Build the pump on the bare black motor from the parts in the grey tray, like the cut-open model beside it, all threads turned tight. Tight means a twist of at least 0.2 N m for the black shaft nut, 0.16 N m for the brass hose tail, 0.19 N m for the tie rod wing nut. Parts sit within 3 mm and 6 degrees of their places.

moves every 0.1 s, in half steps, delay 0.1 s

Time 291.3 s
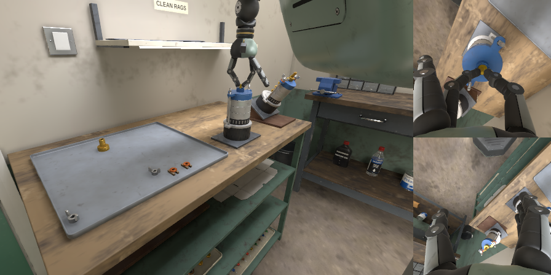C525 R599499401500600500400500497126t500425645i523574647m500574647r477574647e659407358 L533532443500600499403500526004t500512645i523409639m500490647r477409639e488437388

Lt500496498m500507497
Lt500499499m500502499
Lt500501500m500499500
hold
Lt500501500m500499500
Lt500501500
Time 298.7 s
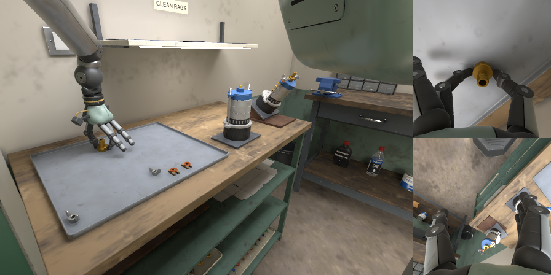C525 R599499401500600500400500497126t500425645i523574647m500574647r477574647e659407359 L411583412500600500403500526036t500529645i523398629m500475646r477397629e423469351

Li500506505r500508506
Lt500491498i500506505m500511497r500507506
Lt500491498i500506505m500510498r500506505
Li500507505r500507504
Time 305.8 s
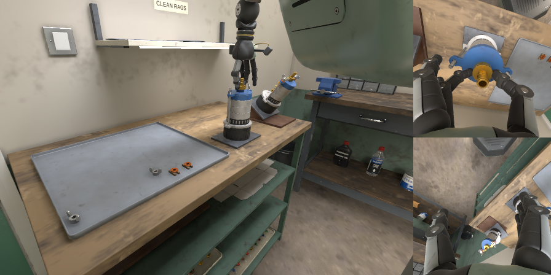C525 R599499401500600500400500497126t500425645i523574647m500574647r477574647e659407358 L533533442500600500436500423032t500526644i523422645m500477646r477416643e488435387

L499498494500614500500
L499498494500614500500
L498498496498616499500e508496499
L498498496498614499500e500508503
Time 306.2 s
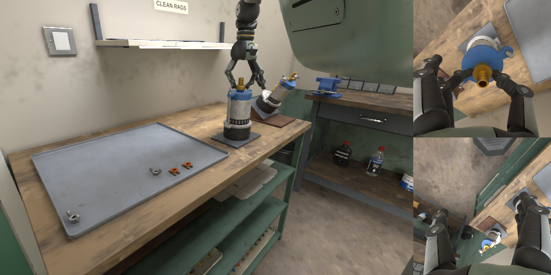C525 R599499401500600500400500497126t500425645i523574647m500574647r477574647e659407358 L533533442500600500400500498032t500527644i523422645m500477646r477416643e491430385

L498498496498616499500
L498498496500616500500e504502501
L496498495501614498500e500506503
L498498496500616500500e500508503
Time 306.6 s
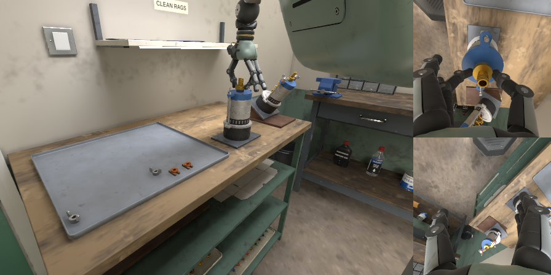C525 R599499401500600500400500497126t500425645i523574647m500574647r477574647e659407358 L533533442500600500434500575032t500527645i523422645m500477646r477416643e492429385

L498498496500616500500
L498498496498614499500e507500500
L498498496500614500500e503506502
L497500498500612500500e503506502
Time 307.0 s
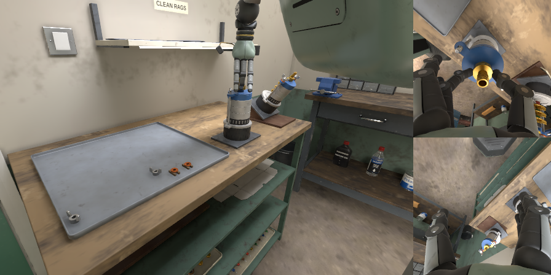C525 R599499401500600500400500497126t500425645i523574647m500574647r477574647e659407358 L533533442500600500516500599032t500527645i523422645m500477646r477416643e492429385

L497498498498612499500e504502501
L497498498498612499500e507500500
L497498498501610498500e504500501
L500498497501608498500e500506503
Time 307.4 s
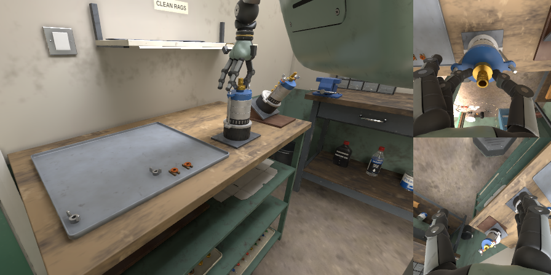C525 R599499401500600500400500497126t500425645i523574647m500574647r477574647e659407358 L533534442500600500584500554032t500527645i523422645m500477646r477416643e492429385

L498498499500610500500e502508504
L498498499500610500500e505506503
L500498497500610500500e506504502
L500498497498608499500
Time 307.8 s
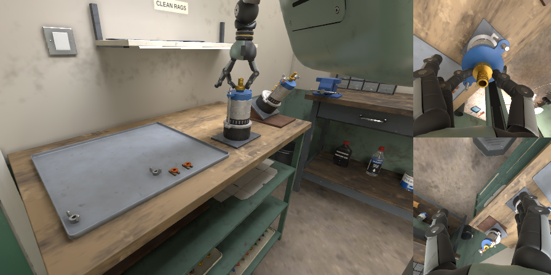C525 R599499401500600500400500497126t500425645i523574647m500574647r477574647e659407358 L532534442500600500597500475032t500527645i523422645m500477646r477416643e491429385

L500498497498596499500
L500498497500574500500
L500498497500544500500
hold
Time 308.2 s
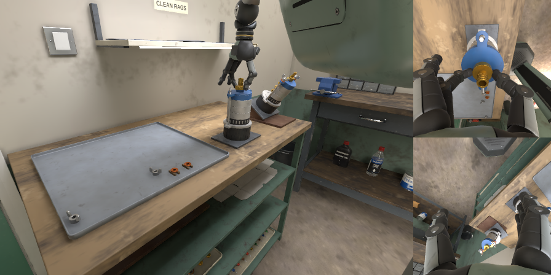C525 R599499401500600500400500497126t500425645i523574647m500574647r477574647e659407358 L532534442500600500562500422032t500527645i523422645m500477646r477416643e494426384

L500498497501504498500
hold
Lt500493499r500495497
L500498497500498500500t500497499m500506498r500498499
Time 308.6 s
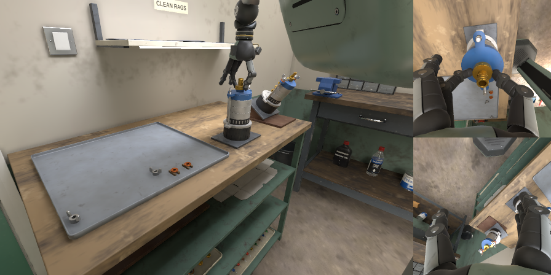C525 R599499401500600500400500497126t500425645i523574647m500574647r477574647e659407358 L533534442500600500559500419032t500526645i523422645m500477646r477416643e494426384

L500498497500496500500t500500499m500500501r500501500
L500498497500488500500t500501500m500499500r500502501
L498498496500476500500
L498500496500458500500t500501500m500499499r500502502
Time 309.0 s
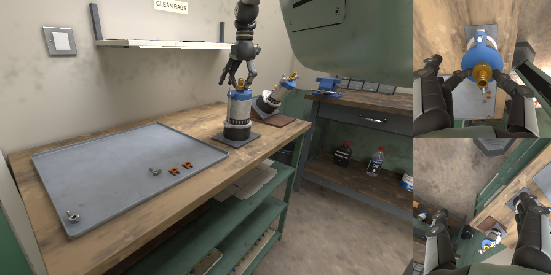C525 R599499401500600500400500497126t500425645i523574647m500574647r477574647e659407358 L533534442500600500565500424035t500528644i523422645m500475646r477417643e494426384

L498500496500436500500t500502500i500497499m500498500r500499500e484532513
L500500497500412500500t500504500i500495498m500496500r500497498
L498500496500396500500i500496498m500496500r500496497
L498498496502390501500i500493496m500497500r500493495
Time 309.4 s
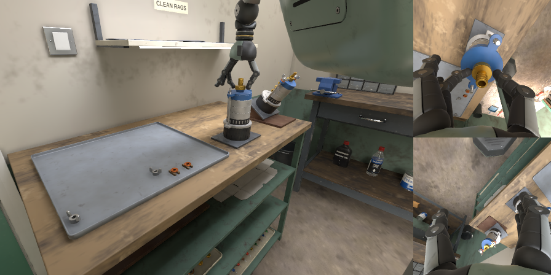C525 R599499401500600500400500497126t500425645i523574647m500574647r477574647e659407358 L533534442500600500595500468040t500530645i523419644m500472646r477416643e490431386

L498498496500388503500t500502500i500487492r500488492
L498500496500386500500i500487492r500487491
L501500496500386500500i500488492r500489492e495526507
L501498496500388500500i500491493
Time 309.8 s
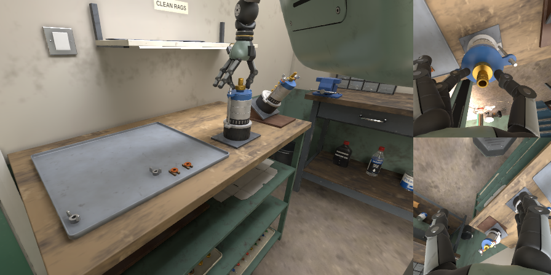C525 R599499401500600500400500497126t500425645i523574647m500574647r477574647e659407358 L532534442500600500586500551044t500532645i523407636m500470646r477403635e487437387

L500498497502386501500i500492494m500499500r500496496
L497498498502386501500m500499501r500497497e505508503
L500500497500386500500r500496497e510500502
L502498497500386500500e509500501
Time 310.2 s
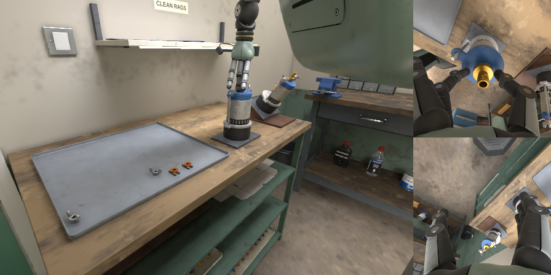C525 R599499401500600500400500497126t500425645i523574647m500574647r477574647e659407358 L532534442500600500518500598045t500532645i523398629m500469646r477401633e485441388

L501500496500386500500e506504502
L500498497500386500500e506504502
L498498499500386500500e509500501
L498498499500384500500e509500501
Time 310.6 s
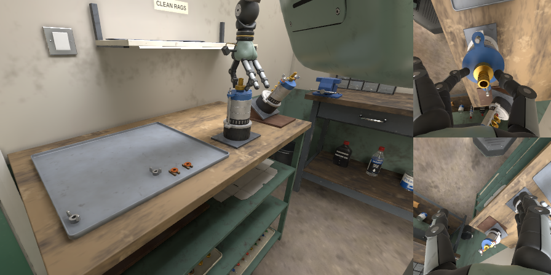C525 R599499401500600500400500497126t500425645i523574647m500574647r477574647e659407358 L533534442500600500437500577046t500532645i523398629m500469647r477397629e486440388

L500498497502386501500e508506503
L500498497502386501500e508506503
L498498499500386500500e509500501
L498498499500386500500e508506503
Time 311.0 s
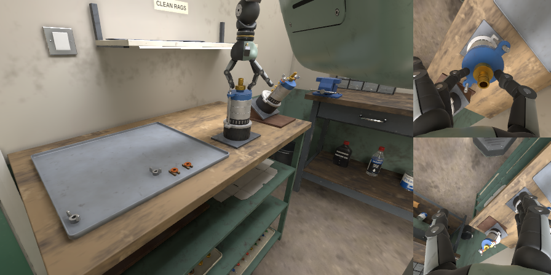C525 R599499401500600500400500497126t500425645i523574647m500574647r477574647e659407358 L533534442500600500400500502046t500532645i523398629m500469647r477397629e486440388

L498498496500386500500e506502502
L498500496500386500500e504502501
L497498498502386501500e502506501
L498498499502386501500e506504502
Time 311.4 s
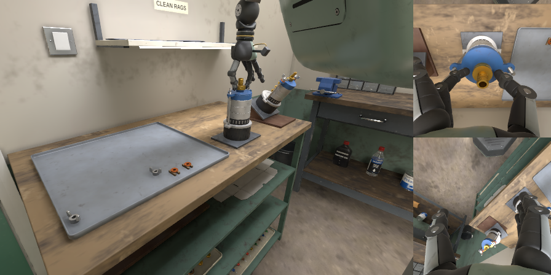C525 R599499401500600500400500497126t500425645i523574647m500574647r477574647e659407358 L533534442500600500434500425046t500532645i523398629m500469647r477397629e486440388

L497498498500388500500e503508502
L498498496500404500500
L498500496500426500500
L498498499500454500500
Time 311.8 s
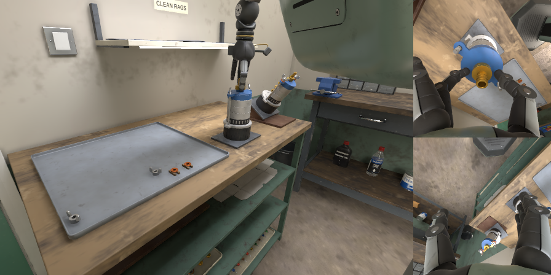C525 R599499401500600500400500497126t500425645i523574647m500574647r477574647e659407358 L533534442500600500504500400046t500532645i523398629m500469647r477397629e486442389

L500498497500482500500
L501498496
hold
Lm500501500
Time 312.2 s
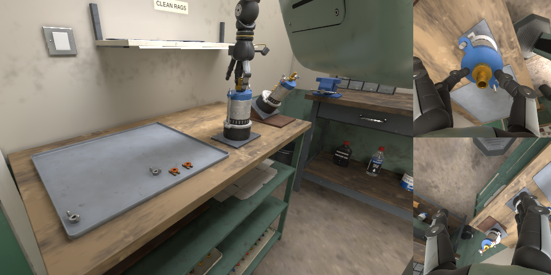C525 R599499401500600500400500497126t500425645i523574647m500574647r477574647e659407358 L533534442500600499518500402046t500532645i523398629m500469647r477397629e485444389

Lt500497501m500504500
L497498498500504500500t500493501m500508500
L497498498500506500500t500490500m500506500
L500498497500506500500t500495500m500506500
L500498497500512500500t500499500m500502500
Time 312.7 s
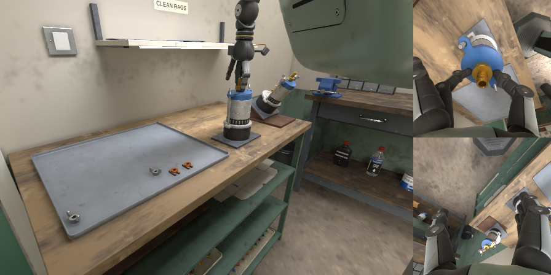C525 R599499401500600500400500497126t500425645i523574647m500574647r477574647e659407358 L532534443500600499516499401035t500527645i523398629m500475647r477397629e485443389

L498498499501522498500t500496499m500508498r500502502
L500500497501542498500t500491497i500504503m500514495r500506505e508486499
L498500496500564500500t500488496i500507506m500518494
L498498496500586500500m500516494r500506505
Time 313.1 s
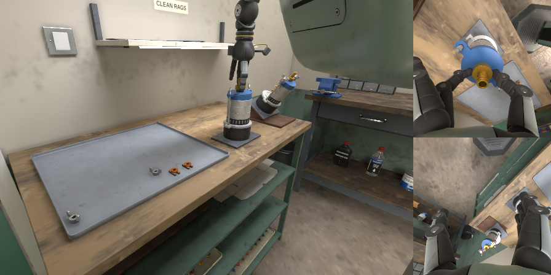C525 R599499401500600500400500497126t500425645i523574647m500574647r477574647e659407358 L533534443500600500497500400033t500527645i523398630m500476647r477399630e486442389

L500498497500602500500t500488497i500506505m500517495r500506505
L500498497500612500500i500506505r500506505e516476494
L500498497501612498500i500507505r500507505
L498498496498612499500
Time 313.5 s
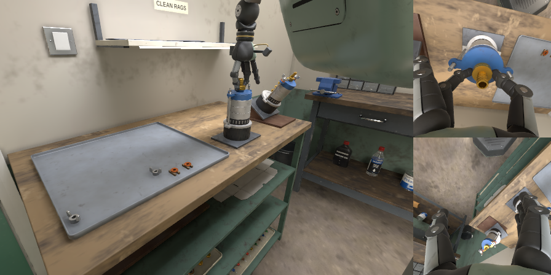C525 R599499401500600500400500497126t500425645i523574647m500574647r477574647e659407358 L533534442500600500431500428032t500526645i523406636m500476646r477406636e488437387

L498498496498616499500
L500498497500614500500i500503502r500504502
L501498496500614500500i500503502m500517494r500505503e508494499
L499498494498614499500
